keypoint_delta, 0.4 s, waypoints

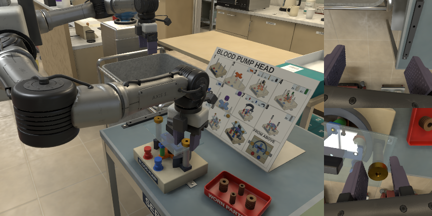R 63 428 595, 0 100 0, 82 0 -58, 37. L -62 313 1098, 0 100 0, 38 0 -92, 94. Base. Camera 563, 0 48 88, 100 1 0

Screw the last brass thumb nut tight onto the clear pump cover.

R500500500489499463510499536 B500500500
